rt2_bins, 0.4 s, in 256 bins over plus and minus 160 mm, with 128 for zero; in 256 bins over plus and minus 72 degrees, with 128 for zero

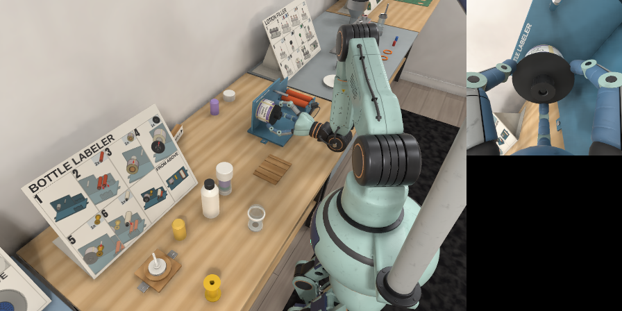R 282 -427 84, 94 -34 0, 1 1 -100, 85, tips 0 -51 147, 43 24 146, -45 25 146. Base. Camera 199 614 844, 17 -71 -69, -97 -24 1

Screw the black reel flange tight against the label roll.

0 130 128 129 129 128 128 129 128 128 128 128 128 128 128 128 128 128 128 128
